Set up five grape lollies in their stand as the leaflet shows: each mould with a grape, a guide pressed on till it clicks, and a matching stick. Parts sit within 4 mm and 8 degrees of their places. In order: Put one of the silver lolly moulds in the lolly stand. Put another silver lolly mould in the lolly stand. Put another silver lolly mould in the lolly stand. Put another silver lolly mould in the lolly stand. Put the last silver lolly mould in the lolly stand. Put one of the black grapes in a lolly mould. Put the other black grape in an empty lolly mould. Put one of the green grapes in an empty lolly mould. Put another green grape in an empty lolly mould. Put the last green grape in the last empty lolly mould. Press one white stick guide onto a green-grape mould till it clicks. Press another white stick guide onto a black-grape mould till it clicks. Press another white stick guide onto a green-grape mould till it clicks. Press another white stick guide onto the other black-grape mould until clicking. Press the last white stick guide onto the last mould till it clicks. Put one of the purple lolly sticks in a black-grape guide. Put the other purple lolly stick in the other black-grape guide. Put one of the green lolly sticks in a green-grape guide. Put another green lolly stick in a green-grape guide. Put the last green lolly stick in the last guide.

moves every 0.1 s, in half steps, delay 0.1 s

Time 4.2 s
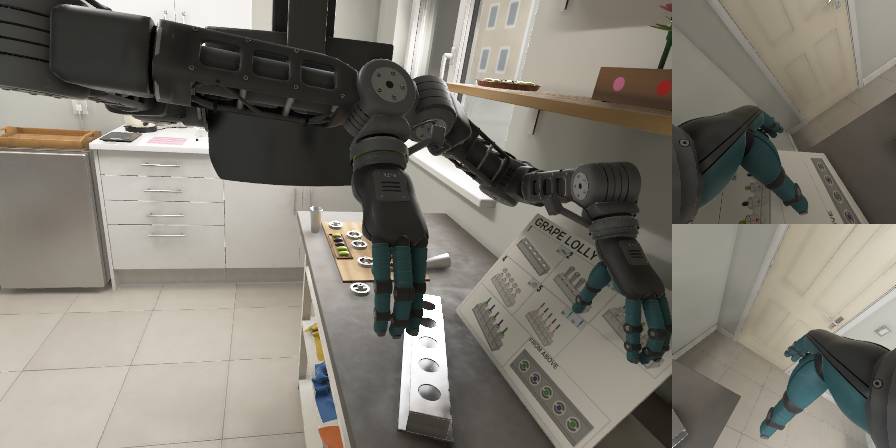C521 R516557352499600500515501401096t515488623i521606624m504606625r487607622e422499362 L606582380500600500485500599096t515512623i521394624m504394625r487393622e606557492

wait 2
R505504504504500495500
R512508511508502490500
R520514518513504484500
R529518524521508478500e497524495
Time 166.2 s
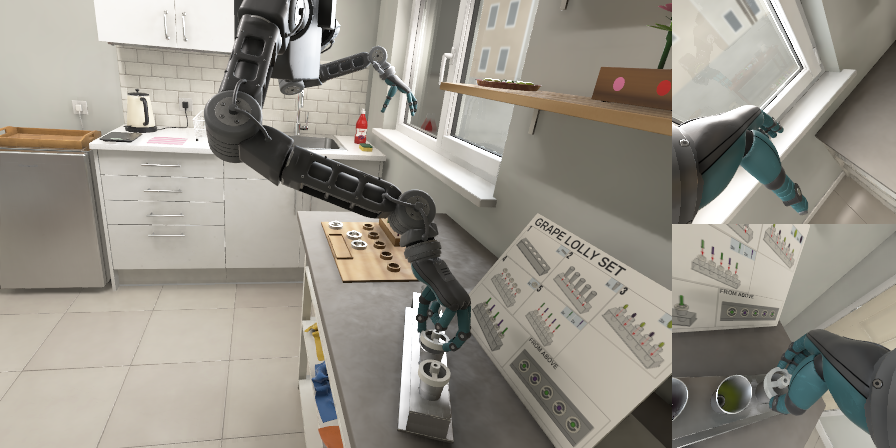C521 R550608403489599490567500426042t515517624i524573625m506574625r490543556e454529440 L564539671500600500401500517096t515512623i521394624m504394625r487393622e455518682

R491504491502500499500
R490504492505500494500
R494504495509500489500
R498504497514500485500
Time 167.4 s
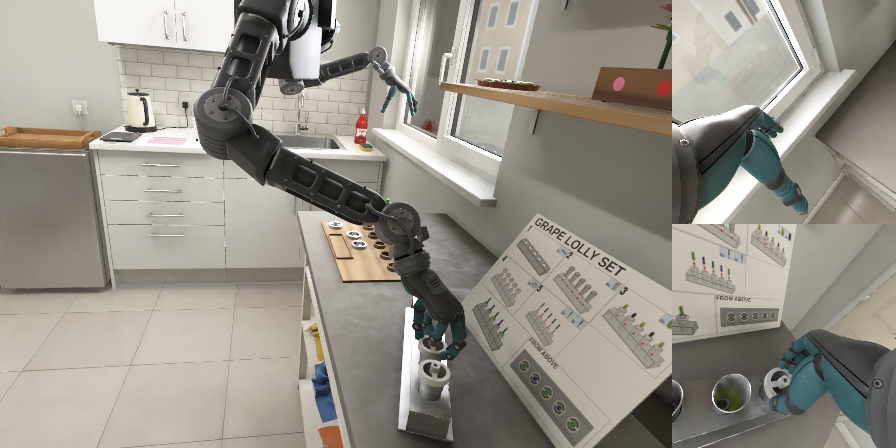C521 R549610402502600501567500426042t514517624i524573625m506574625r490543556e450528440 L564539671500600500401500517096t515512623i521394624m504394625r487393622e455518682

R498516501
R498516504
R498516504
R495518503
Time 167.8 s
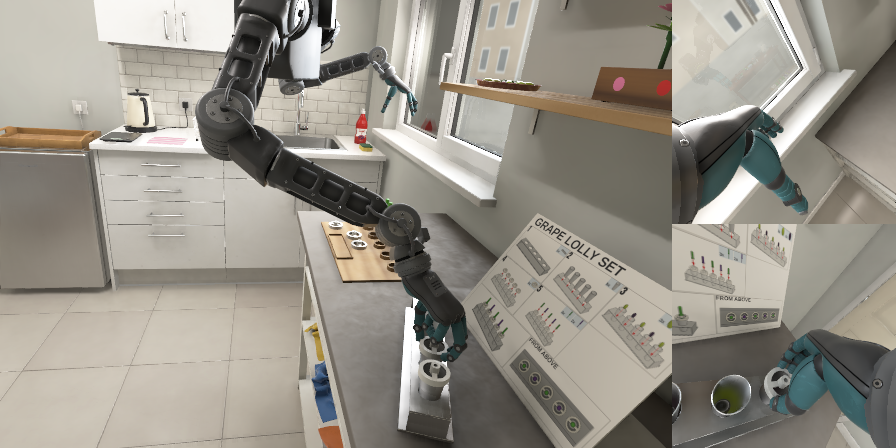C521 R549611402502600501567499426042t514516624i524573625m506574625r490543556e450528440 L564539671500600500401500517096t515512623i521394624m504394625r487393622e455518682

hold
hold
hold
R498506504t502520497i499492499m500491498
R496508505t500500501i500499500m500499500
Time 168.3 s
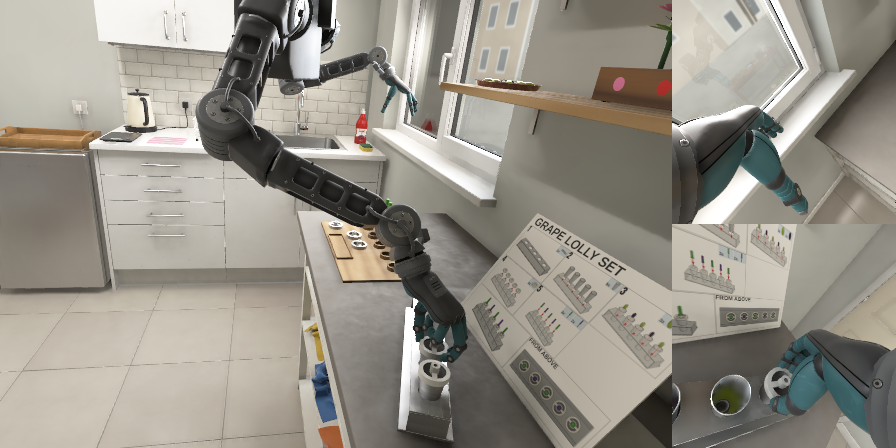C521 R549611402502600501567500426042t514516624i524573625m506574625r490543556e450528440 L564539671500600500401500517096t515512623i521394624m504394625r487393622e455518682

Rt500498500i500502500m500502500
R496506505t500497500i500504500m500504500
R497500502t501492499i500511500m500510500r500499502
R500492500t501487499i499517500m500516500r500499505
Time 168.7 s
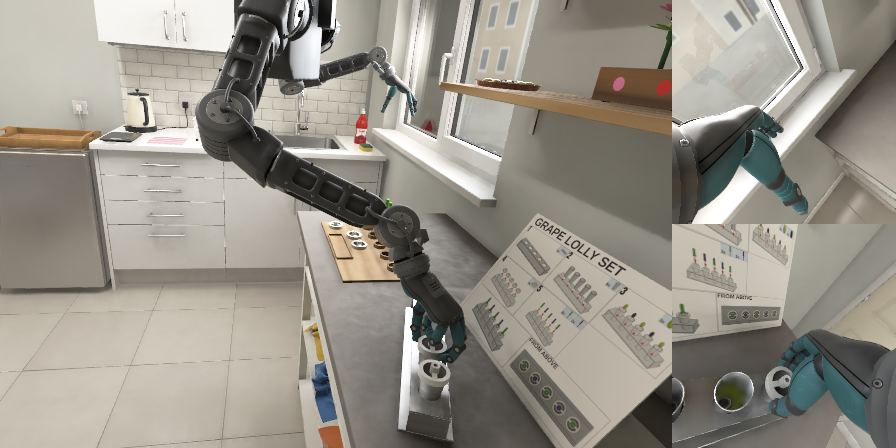C521 R549611402501600501567500426053t514511624i525578625m506579625r490543556e450528440 L564539671500600500401500517096t515512623i521394624m504394625r487393622e455518682

R501478502t501491500i499512500m500512500r500499506
R498466511t501497500r500499506
R495464531500498500500r500499505
R491472557500496500500
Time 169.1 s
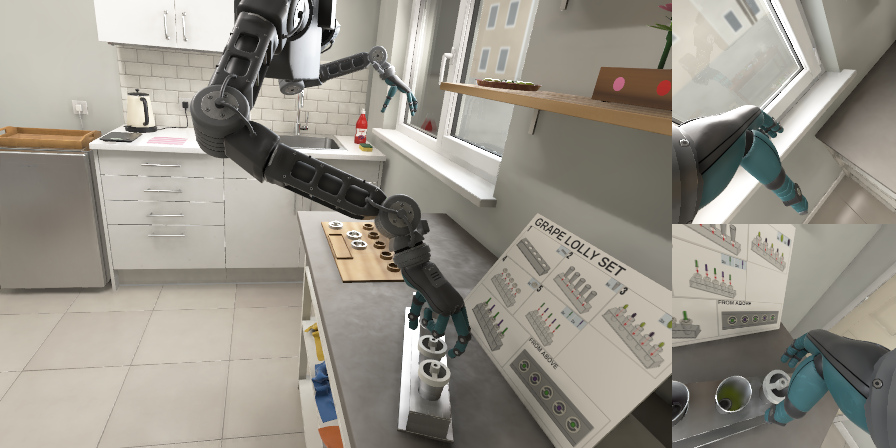C521 R548605405502600501568500426073t515502624i524590625m506591625r490541564e447526439 L564539671500600500401500517096t515512623i521394624m504394625r487393622e455518682

R487484585500496500500t500501500r500499502
R484496602500496500500
R482504610500494500500e471516528
R483506612500494500500e475518530
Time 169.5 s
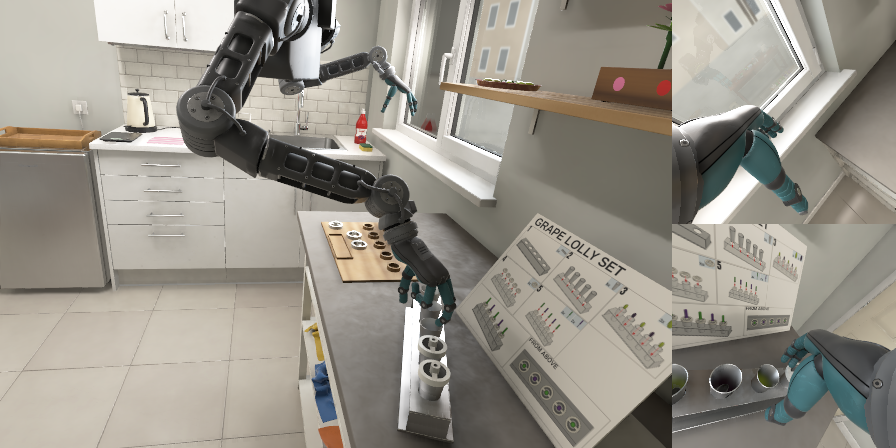C521 R546603422502600501570499428072t515503624i524590625m506591625r490540566e441528442 L564539671500600500401500517096t515512623i521394624m504394625r487393622e455518682

R482508610501494502500e477522533
R483508612501494502500e480526538
R483508612500494500500e483526541
R483508612500494500500e484526543
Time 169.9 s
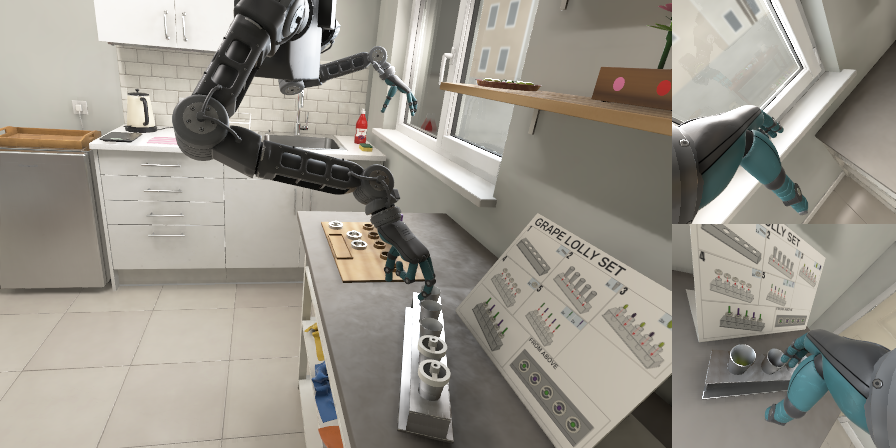C521 R541605449501600501573499432072t515503624i524590625m506591625r490540566e435533451 L564539671500600500401500517096t515512623i521394624m504394625r487393622e455518682

R482510610500494500500e488526545
R482512610500494500500e490526549
R482514610501494502500e494526551
R483514612501494502500e495526552
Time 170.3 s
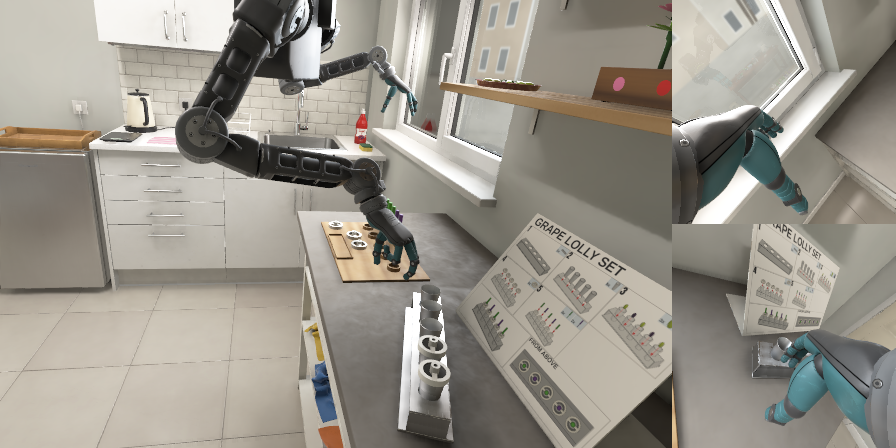C521 R538607469501600501576499434072t515503624i524590625m506591625r490540566e433538459 L564539671500600500401500517096t515512623i521394624m504394625r487393622e455518682

R485514611500494500500e497526556
R482514610500494500500e499524557
R482516610498494501500e499522557
R482516610498494501500e503520559
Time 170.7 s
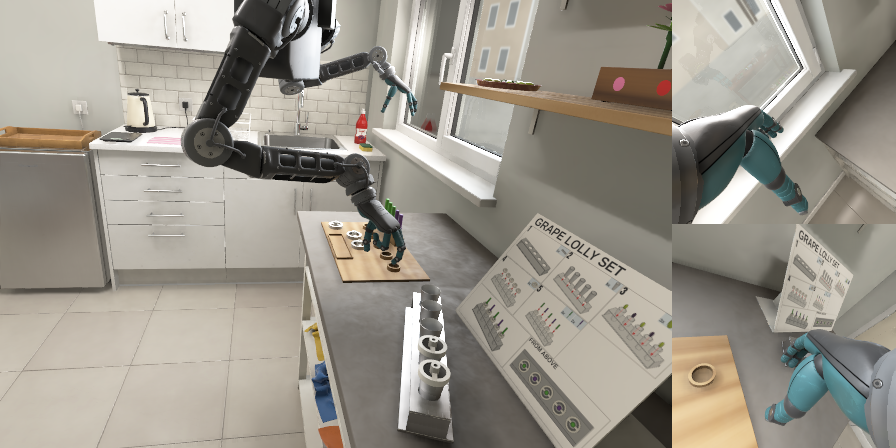C521 R534609493501600501578500438072t515503624i524590625m506591625r490540566e432543470 L564539671500600500401500517096t515512623i521394624m504394625r487393622e455518682

R484514609501494502500e503518559
R482514610501494502500e504516561
R482514610500496500500e506514561
R483514612500496500500e510514556
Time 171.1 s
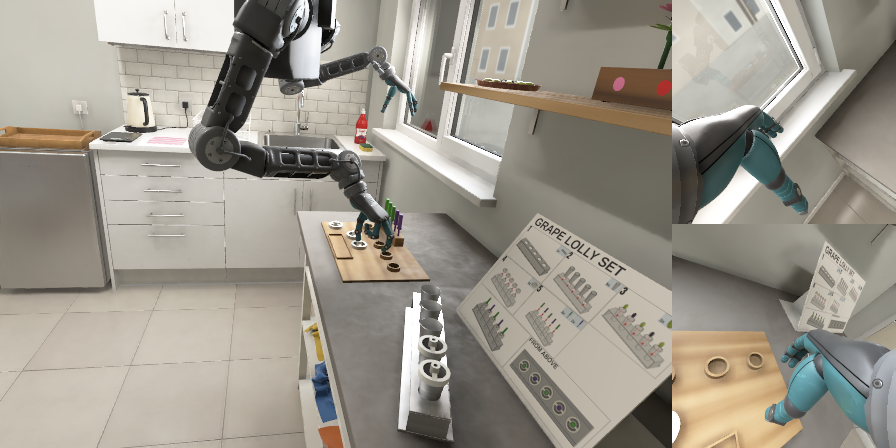C521 R530613519500600500581500441072t515503624i524590625m506591625r490540566e433548486 L564539671500600500401500517096t515512623i521394624m504394625r487393622e455518682

R485514611500494500500e529516534
R485514608500494500500e548518515
R485516596500494500500e541514523
R485520584501496502500e524510537
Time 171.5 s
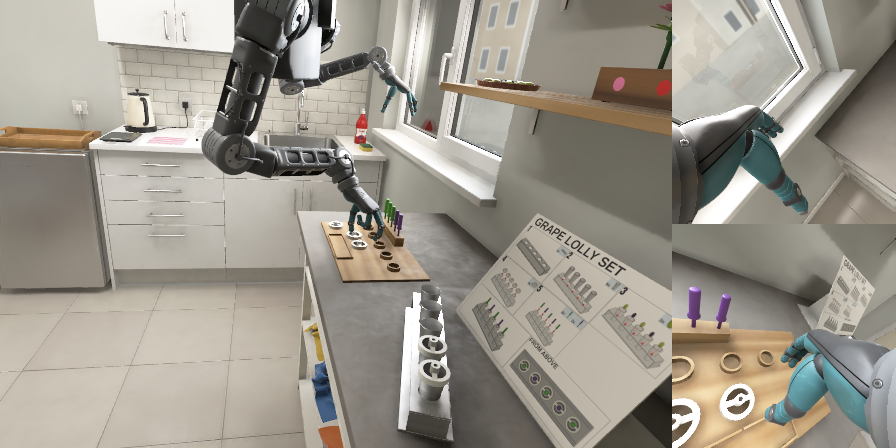C521 R527615539501600500583499444072t515503624i524590625m506591625r490540566e438550491 L564539671500600500401500517096t515512623i521394624m504394625r487393622e455518682

R489526557
R497526527501498502500
R500518507
hold
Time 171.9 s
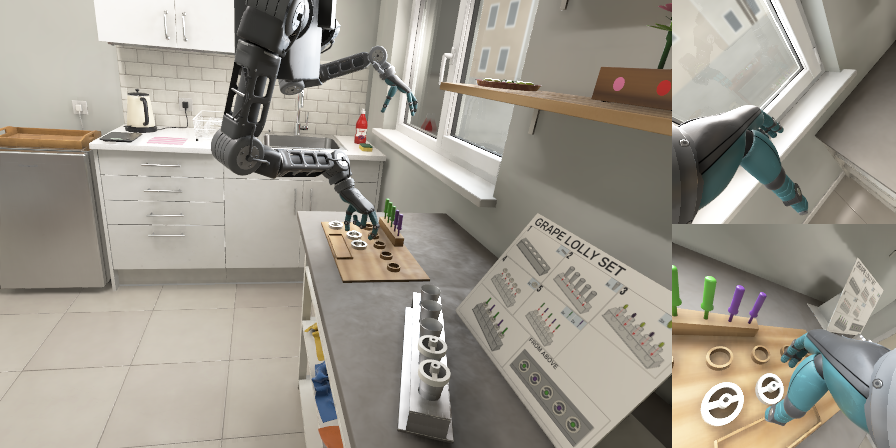C521 R525620549500600500584500446072t515503624i524590625m506591625r490540566e442552498 L564539671500600500401500517096t515512623i521394624m504394625r487393622e455518682

hold
hold
R499500498
hold
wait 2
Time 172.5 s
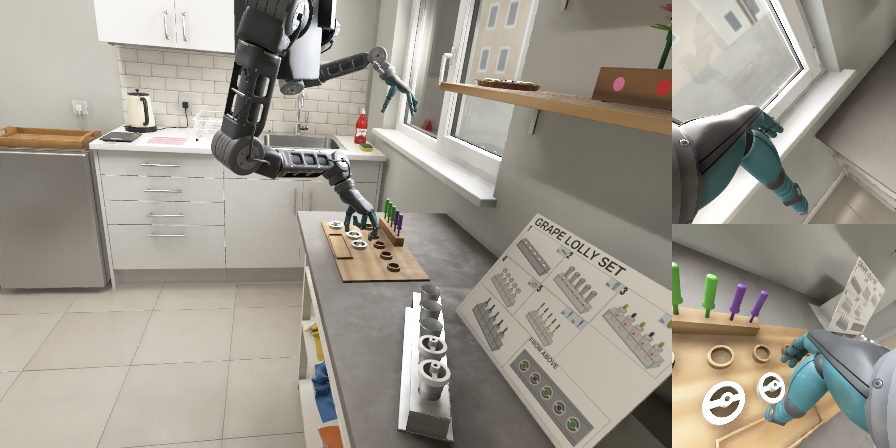C521 R525620549500600500584501446072t515503624i524590625m506591625r490540566e442552498 L564539671500600500401500517096t515512623i521394624m504394625r487393622e455518682

R502506499t500506500i500494500m501495500
R503514498499500498500
R507524495t500506500i500494500m500495500
R507530495t500505500i500494500m500495500
R504530495t500505500i500495500m500495500
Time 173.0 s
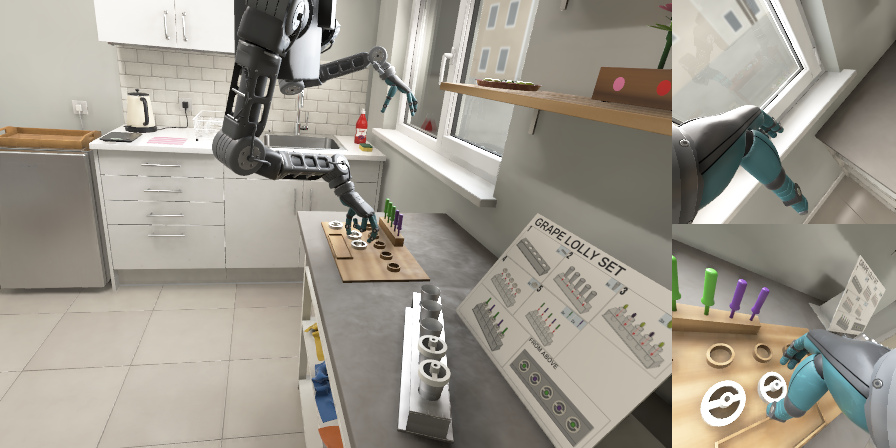C521 R526624548500600500584500446060t515509624i524584625m506585625r490540566e444552498 L564539671500600500401500517096t515512623i521394624m504394625r487393622e455518682

R500528497t500504500i500495500m500495500
R500522500t500504500i500495500m500495500
R500514500t500504500i500495500m500495500
R500508500t500504500i500496500m500495500
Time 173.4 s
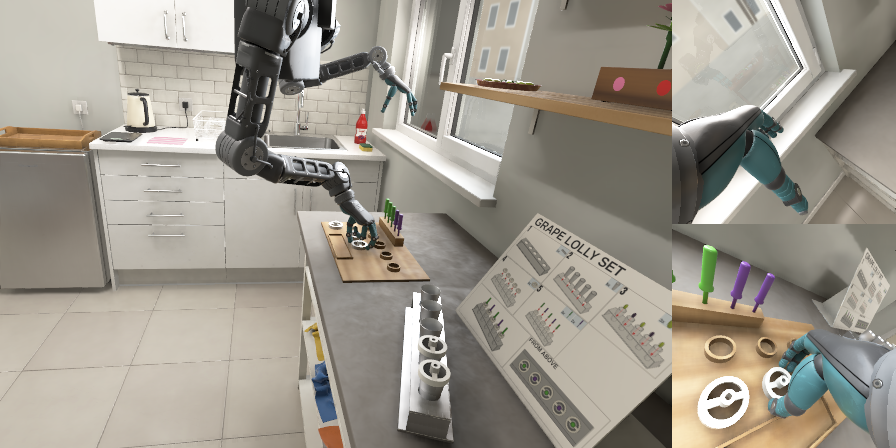C521 R527629548500600500584500446050t515514624i524578625m506580625r490540566e445552499 L564539671500600500401500517096t515512623i521394624m504394625r487393622e455518682

Rt500499500i500501500m500495500
Rm500495500
Rt501505500i500498500m500498500
Rt501515498i500493499m500495498r500501498
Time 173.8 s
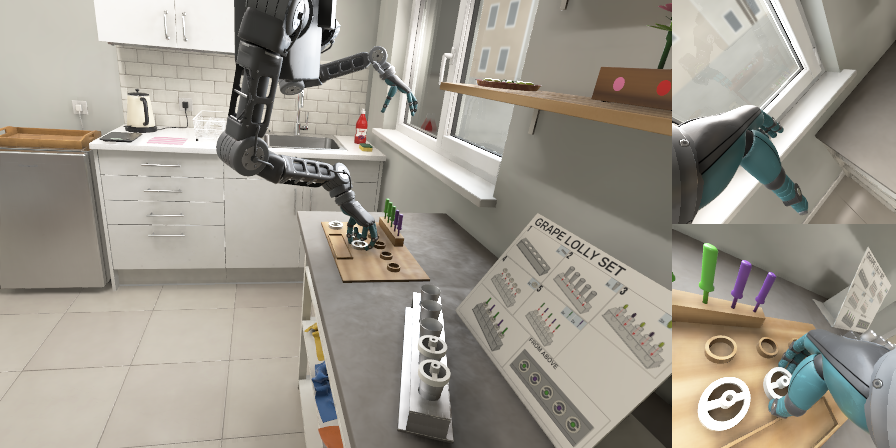C521 R527629548500600500584500446048t514513624i524577625m506575625r490540566e445552499 L564539671500600500401500517096t515512623i521394624m504394625r487393622e455518682

Rt502523496i499489498m500492497r500500497
R497502500t502524496m500491497r500500497
R499484496i499490499m500490498r500500497
R500464493r500500497
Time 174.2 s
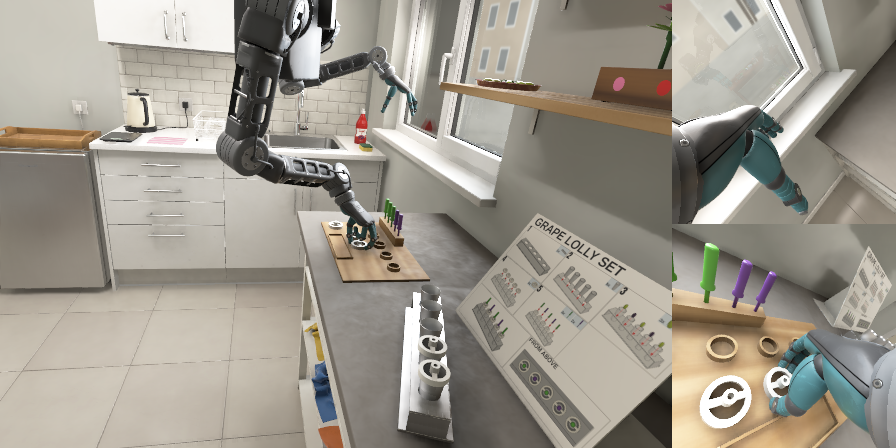C521 R527629548500600500584500446044t514516624i524574625m507575625r490540563e445552499 L564539671500600500401500517096t515512623i521394624m504394625r487393622e455518682

R504456475499502498500i499489498m499489497r500500497
R509462450500504500500r500500497
R515468421500506500500e490494448
R520474403500508500500r500501498e491492438
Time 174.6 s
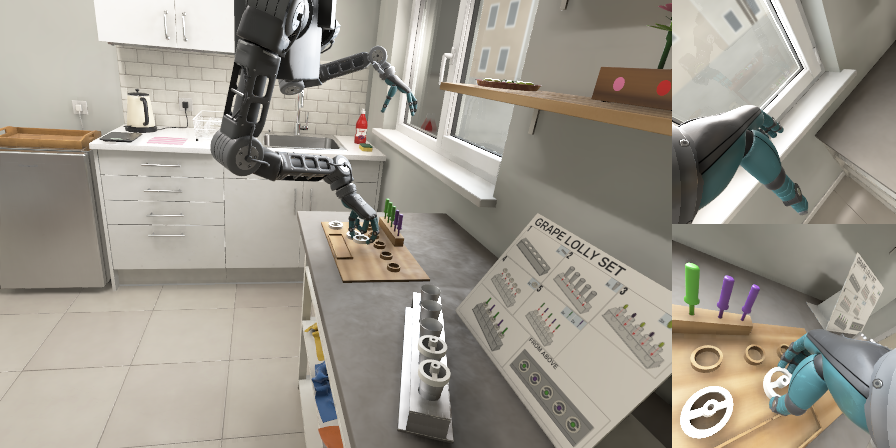C521 R528622543500600500583500445043t514516624i524574625m506575625r490540559e442552495 L564539671500600500401500517096t515512623i521394624m504394625r487393622e455518682

R521476395500510500500e491488438
R520476393500510500500e490486441
R520476393499508498500r500501499e492484440
R522476392499508498500e495484440
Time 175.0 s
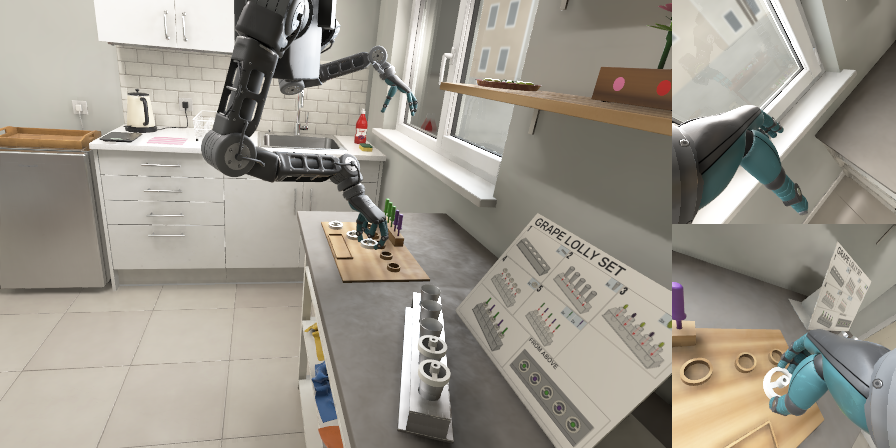C521 R532616521500600500579500439043t514516624i524574625m506575625r490541557e440549482 L564539671500600500401500517096t515512623i521394624m504394625r487393622e455518682

R522474392498508501500e497482443
R522474392498510501500r499501499e498480445
R522476392500510500500e501478446
R522476392500508500500e501476446
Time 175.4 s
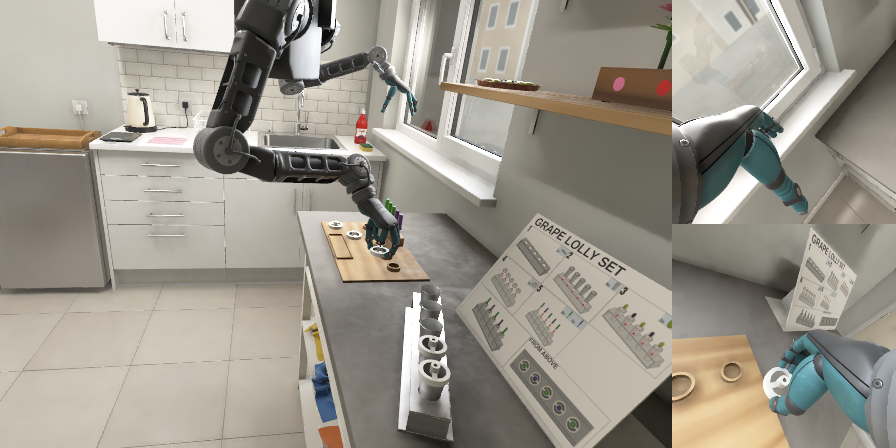C521 R537611496500600500575499434043t514516624i524574625m506574625r490543556e439544467 L564539671500600500401500517096t515512623i521394624m504394625r487393622e455518682

R522476392500508500500e502474447
R520476393500510500500e504474451
R520476393499510498500
R522474392499508498500
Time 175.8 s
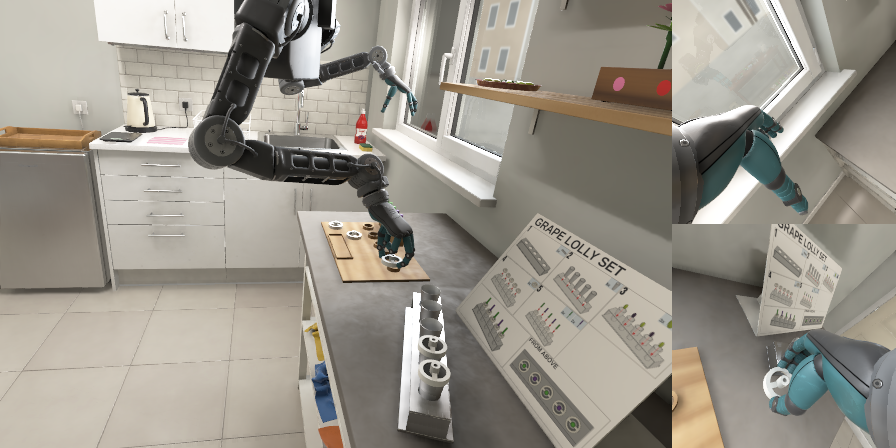C521 R541606473500600500570500429043t514516624i524574625m506574625r489543556e440539456 L564539671500600500401500517096t515512623i521394624m504394625r487393622e455518682

R522476392500508500500
R522474392500508500500e513472456
R520474393498510501500e515470458
R522474392498510501500e517472461
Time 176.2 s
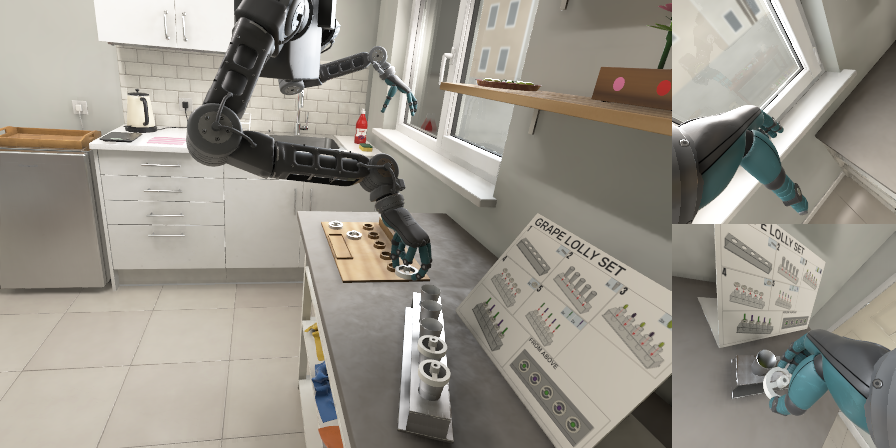C521 R546601453501600500567500425043t514516624i524574625m506574625r489543556e441534450 L564539671500600500401500517096t515512623i521394624m504394625r487393622e455518682

R520476393500510500500
R519478394500508500500
R518482407500506500500
R516488422499506498500
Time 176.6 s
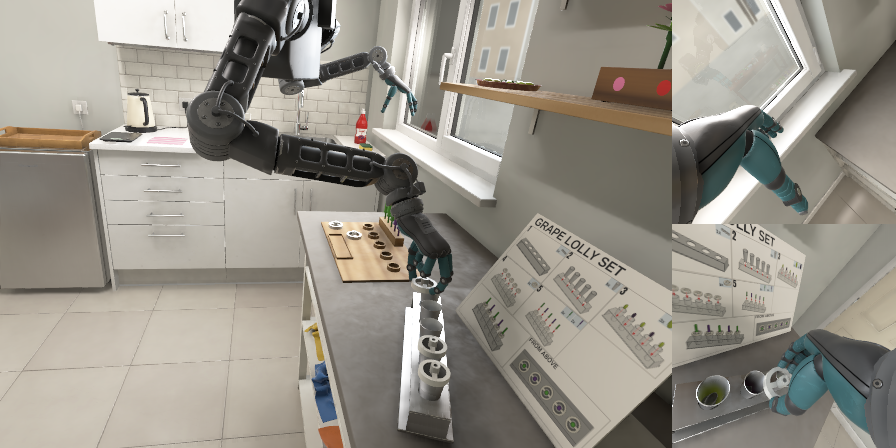C521 R550596430500600500561500421043t514516624i524574625m506574625r489543556e445529442 L564539671500600500401500517096t515512623i521394624m504394625r487393622e455518682

R510504449
R503518473500502500500
R501516492
R502506499
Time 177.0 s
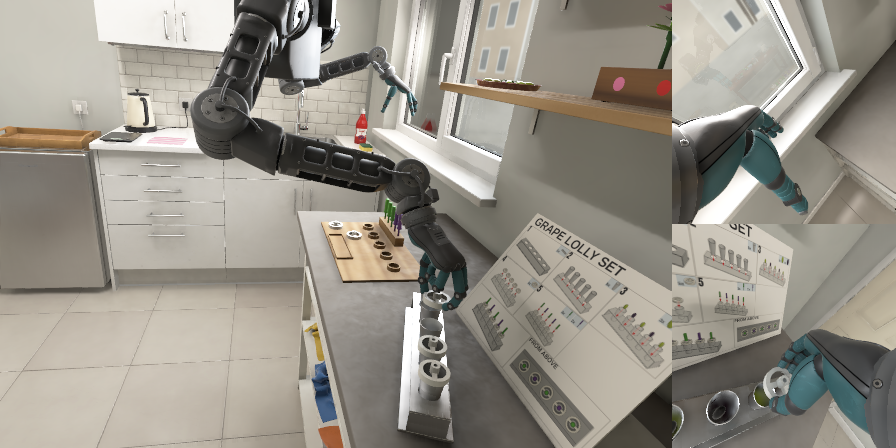C521 R552597418500600500559500419043t514516624i524574625m506574625r489543556e448528440 L564539671500600500401500517096t515512623i521394624m504394625r487393622e455518682

hold
Ri498489498m501490498
hold
hold
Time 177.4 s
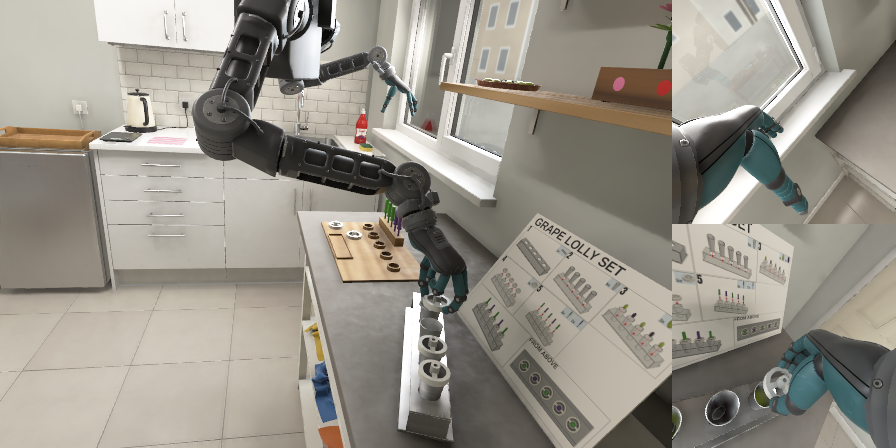C521 R552597418500600500559500419043t514516624i524574625m506575626r489543556e448528441 L564539671500600500401500517096t515512623i521394624m504394625r487393622e455518682

R502508503496502505500t503532492i498484496m500485495
R505518507494502512500t503535490i498482495m499483494
R507526510492502516500t503537489i498480495m499481494
R506532505493502515500
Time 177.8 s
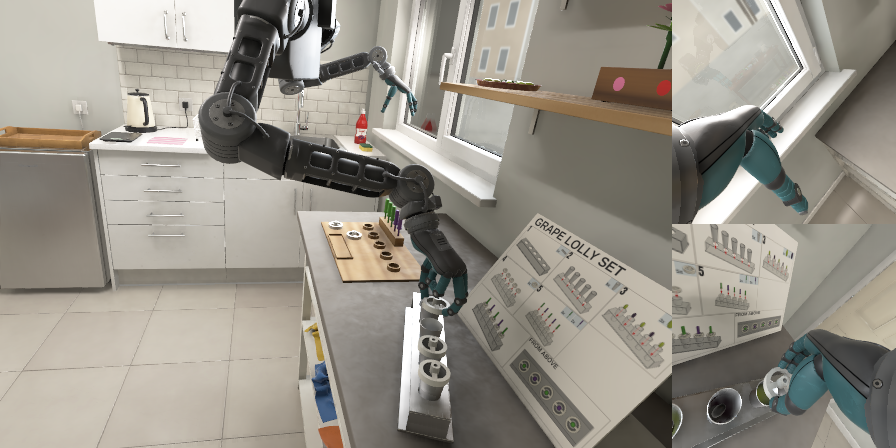C521 R553600419495600497559500419043t514516624i524574625m506574625r489543556e451530441 L564539671500600500401500517096t515512623i521394624m504394625r487393622e455518682

R505536504494502509500
R502534503496500505500e517510507
R500526503
R499518498
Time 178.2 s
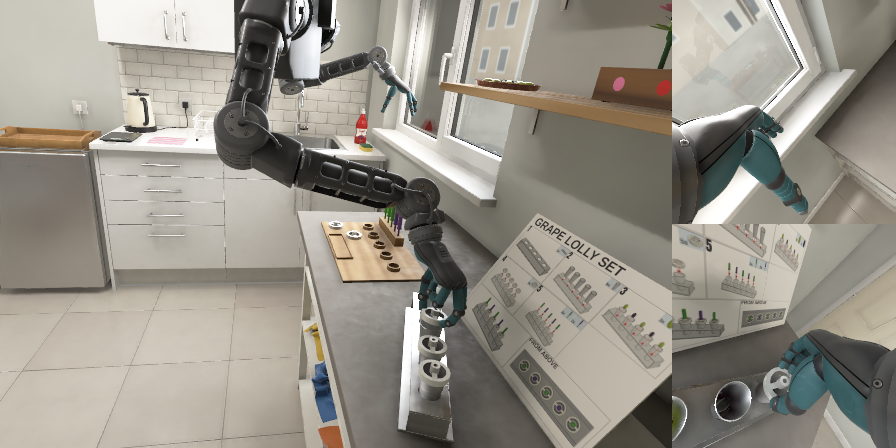C521 R553607420489599493558501419042t514516624i524573625m506574625r489543556e456533444 L564539671500600500401500517096t515512623i521394624m504394625r487393622e455518682

R495510496
R490504492
R490504492505500494500
R494506495508500487500
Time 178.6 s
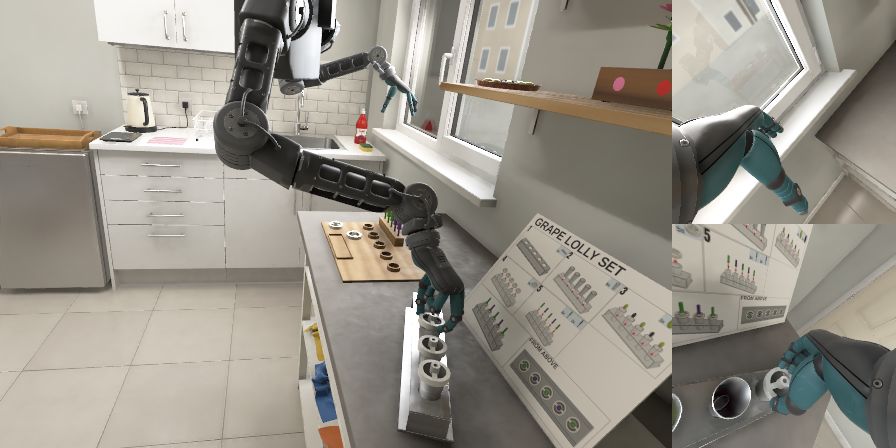C521 R552609419489599493558501419042t514516624i524573625m506574625r489543556e456533444 L564539671500600500401500517096t515512623i521394624m504394625r487393622e455518682

R496506498510500483500
R499504498512500482500t505538488
R500504500511500488500
R500504500507500493500
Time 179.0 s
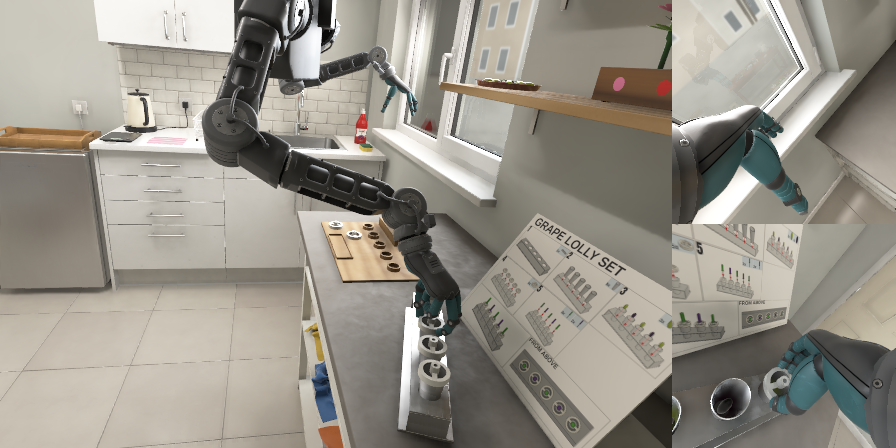C521 R552610418502600502558501419042t514516624i524573625m506574625r489543556e450532444 L564539671500600500401500517096t515512623i521394624m504394625r487393622e455518682

hold
hold
hold
R498508501
R498514501
